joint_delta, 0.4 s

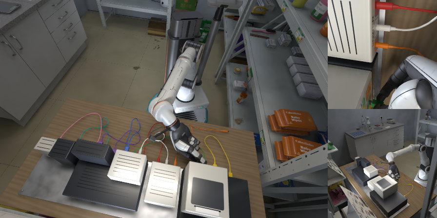R joints 37 15 83 24 90 74, 698 -187 110, 81 58 -5, -11 6 -99, 0, tips 20 53 176, 23 80 179, 9 64 89, -15 61 79, -31 60 72. Torso joints 175. Base. Camera 854 -434 810, -54 18 -82, 24 97 5

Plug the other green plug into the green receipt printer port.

R498508489501499503500t504523492i504475490m500500500r500501500l501500500 B500500500
